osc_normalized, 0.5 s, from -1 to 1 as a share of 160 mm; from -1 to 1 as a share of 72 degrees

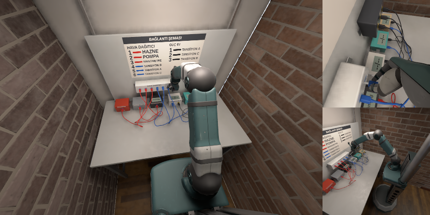R 724 12 207, 52 53 -67, -16 -71 -68, 0, tips 13 34 124, 16 53 125, 7 45 63. Base. Head -7 50. Camera 16 164 811, 64 -8 -77, -12 -99 0

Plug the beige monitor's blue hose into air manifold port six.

[0.036, -0.034, -0.010, -0.070, -0.153, 0.125, 1.00, 0.000, 0.000, 0.000, 0.000, 0.000, 0.000, 0.000, 0.000, 0.000, 0.000, 0.000, 0.000, 0.000, 0.000]
